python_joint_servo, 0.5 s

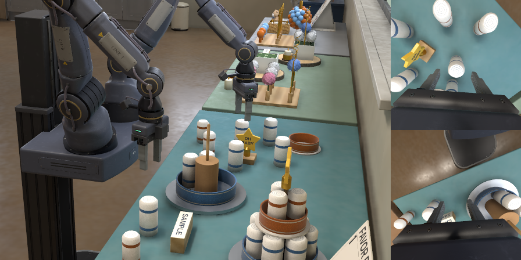R joints 9 3 -1 134 -30 44 29, 289 -280 152, 0 0 -100, 30 95 0, 55. L joints -8 33 -15 100 -16 48 35, 472 253 128, 0 0 -100, -50 87 0, 76. Torso joints 514. Base. Camera 679 -1606 781, -19 91 -36, 98 21 3
right.servo_j([0.162, 0.050, -0.020, 2.333, -0.516, 0.762, 0.501])
right.gripper.move(0.055)
left.servo_j([-0.134, 0.569, -0.267, 1.742, -0.275, 0.834, 0.617])
left.gripper.move(0.076)
torso.move(0.514)
base.move(0.000, 0.000, 0.000)

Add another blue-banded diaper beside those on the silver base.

left.servo_j([-0.104, 0.660, -0.274, 1.765, -0.281, 0.713, 0.623])
left.gripper.move(0.040)
